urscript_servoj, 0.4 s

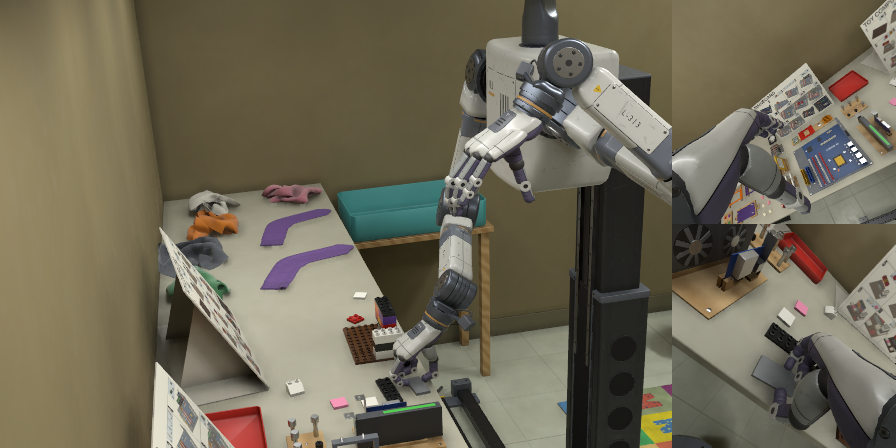R joints 11 11 -75 88 -22 -69 76, 342 51 0, -1 0 -100, 99 11 -1, 15, tips 17 25 107, 18 67 108, 6 44 68, -10 40 60, -21 40 55. L joints -45 66 90 131 92 -98 18, 310 451 537, 0 0 -100, -100 0 0, 96, tips 15 12 123, 21 -106 124, 4 -106 125, -13 -107 122, -28 -104 102. Torso joints 855. Base. Camera 715 1605 948, -14 -93 -34, -98 17 -7
servoj([0.1989, 0.1937, -1.3061, 1.5395, -0.3829, -1.1962, 1.3296]) # right
rq_move(215) # right
set_thumb([0.017, 0.025, 0.107]) # right
set_index([0.018, 0.067, 0.108]) # right
set_middle([0.006, 0.044, 0.068]) # right
set_ring([-0.010, 0.040, 0.060]) # right
set_little([-0.021, 0.040, 0.055]) # right
servoj([-0.7781, 1.1581, 1.5666, 2.2945, 1.6130, -1.7071, 0.3134]) # left
rq_move(0) # left
set_thumb([0.015, 0.012, 0.123]) # left
set_index([0.021, -0.106, 0.124]) # left
set_middle([0.004, -0.106, 0.125]) # left
set_ring([-0.013, -0.107, 0.122]) # left
set_little([-0.028, -0.104, 0.102]) # left
set_torso([0.855])
set_base([0.000, 0.000, 0.0000])

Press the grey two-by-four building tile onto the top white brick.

servoj([0.2748, 0.3031, -1.3560, 1.6936, -0.2558, -1.1527, 1.1668]) # right
rq_move(254) # right
set_thumb([0.018, 0.035, 0.103]) # right
set_index([0.019, 0.057, 0.104]) # right
set_middle([0.006, 0.044, 0.065]) # right
set_ring([-0.010, 0.041, 0.057]) # right
set_little([-0.021, 0.041, 0.053]) # right
servoj([-0.7789, 1.1568, 1.5648, 2.2957, 1.6116, -1.7052, 0.3132]) # left
set_torso([0.856])
set_base([0.000, 0.000, 0.0001])
